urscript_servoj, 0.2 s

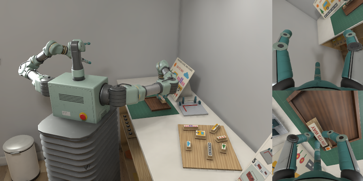R joints 84 41 -77 72 -141 122 103, 589 -334 43, -1 -4 -100, 43 90 -4, 24, tips 0 -20 146, 19 11 146, -16 8 146. L joints 84 63 -33 139 -126 90 -99, 438 191 365, 77 -52 -37, -64 -64 -43, 142, tips 0 82 147, 71 -41 147, -71 -41 147. Torso joints 255. Base. Camera -1076 -716 846, 86 31 -40, 33 -94 -1
servoj([1.4575, 0.7199, -1.3378, 1.2543, -2.4670, 2.1322, 1.7960]) # right
rq_move(211) # right
set_thumb([0.000, -0.020, 0.146]) # right
set_index([0.019, 0.011, 0.146]) # right
set_middle([-0.016, 0.008, 0.146]) # right
servoj([1.4700, 1.0936, -0.5727, 2.4338, -2.1915, 1.5769, -1.7315]) # left
rq_move(0) # left
set_thumb([0.000, 0.082, 0.147]) # left
set_index([0.071, -0.041, 0.147]) # left
set_middle([-0.071, -0.041, 0.147]) # left
set_torso([0.255])
set_base([0.000, 0.000, 0.0000])

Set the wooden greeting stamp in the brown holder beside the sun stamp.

servoj([1.4456, 0.7157, -1.3342, 1.2470, -2.4685, 2.1198, 1.7991]) # right
rq_move(238) # right
set_thumb([0.000, -0.019, 0.146]) # right
set_index([0.015, 0.008, 0.145]) # right
set_middle([-0.015, 0.009, 0.145]) # right
set_base([0.000, 0.000, 0.0006])
